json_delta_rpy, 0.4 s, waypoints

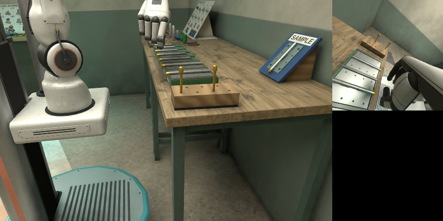R 406 91 941, -4 8 -100, -23 -97 -7, 12, tips 24 43 154, 25 90 157, 9 62 106, -14 57 93, -30 55 84. Base. Camera 286 -827 1118, 13 89 -43, 99 -16 -2

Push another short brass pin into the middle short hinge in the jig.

{"arm": {"position": {"x": 13.6, "y": -150.8, "z": 15.7}, "rotation": {"roll": 2.3, "pitch": 19.1, "yaw": -2.4}, "index": {"index_x": 0.0, "index_y": -0.3, "index_z": -0.1}, "middle": {"middle_x": 0.0, "middle_y": 0.0, "middle_z": -0.5}, "ring": {"ring_x": -0.1, "ring_y": 0.2, "ring_z": 0.2}, "little": {"little_x": 0.3, "little_y": 0.2, "little_z": -0.3}}, "base": {"forward": 0.1, "left": 0.0, "turn_left": 0.0}}
